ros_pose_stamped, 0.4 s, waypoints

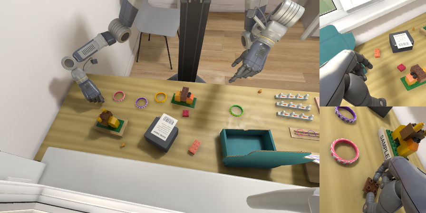R 450 -469 774, 0 0 -100, 66 75 0, 16, tips 17 25 107, 17 67 108, 6 44 66, -10 40 59, -21 40 54. L 390 176 1003, -7 -40 -92, -99 17 0, 48, tips 15 -4 124, 15 -90 126, 6 -44 74, -10 -40 66, -21 -39 60. Base. Camera 869 -10 1521, -48 -14 -87, -16 98 -7
right_pose: {position: {x: 0.4496, y: -0.4690, z: 0.7743}, orientation: {x: -0.354, y: -0.935, z: 0.000, w: 0.001}}
right_gripper: {position: 0.0155}
right_thumb: {thumb_x: 0.0172, thumb_y: 0.0248, thumb_z: 0.1069}
right_index: {index_x: 0.0172, index_y: 0.0668, index_z: 0.1082}
right_middle: {middle_x: 0.0063, middle_y: 0.0439, middle_z: 0.0665}
right_ring: {ring_x: -0.0096, ring_y: 0.0401, ring_z: 0.0593}
right_little: {little_x: -0.0212, little_y: 0.0397, little_z: 0.0537}
left_pose: {position: {x: 0.3897, y: 0.1758, z: 1.0026}, orientation: {x: 0.631, y: -0.748, z: 0.133, w: 0.156}}
left_gripper: {position: 0.0480}
left_thumb: {thumb_x: 0.0147, thumb_y: -0.0037, thumb_z: 0.1242}
left_index: {index_x: 0.0149, index_y: -0.0898, index_z: 0.1255}
left_middle: {middle_x: 0.0060, middle_y: -0.0436, middle_z: 0.0743}
left_ring: {ring_x: -0.0099, ring_y: -0.0400, ring_z: 0.0663}
left_little: {little_x: -0.0213, little_y: -0.0394, little_z: 0.0598}
base: {forward: 0.0000, left: 0.0000, turn_left: 0.000}

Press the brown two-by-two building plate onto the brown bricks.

right_pose: {position: {x: 0.4421, y: -0.3962, z: 0.8037}, orientation: {x: -0.319, y: -0.948, z: 0.000, w: 0.000}}
right_gripper: {position: 0.0006}
right_thumb: {thumb_x: 0.0170, thumb_y: 0.0295, thumb_z: 0.1043}
right_index: {index_x: 0.0183, index_y: 0.0595, index_z: 0.1047}
right_middle: {middle_x: 0.0063, middle_y: 0.0439, middle_z: 0.0630}
right_ring: {ring_x: -0.0097, ring_y: 0.0412, ring_z: 0.0571}
right_little: {little_x: -0.0213, little_y: 0.0410, little_z: 0.0514}
left_pose: {position: {x: 0.3896, y: 0.1759, z: 1.0026}, orientation: {x: 0.631, y: -0.748, z: 0.134, w: 0.156}}
left_gripper: {position: 0.0478}
left_thumb: {thumb_x: 0.0154, thumb_y: -0.0032, thumb_z: 0.1242}
left_index: {index_x: 0.0150, index_y: -0.0900, index_z: 0.1256}
left_middle: {middle_x: 0.0060, middle_y: -0.0437, middle_z: 0.0737}
left_ring: {ring_x: -0.0100, ring_y: -0.0400, ring_z: 0.0660}
left_little: {little_x: -0.0208, little_y: -0.0395, little_z: 0.0590}
base: {forward: 0.0000, left: -0.0002, turn_left: 0.000}
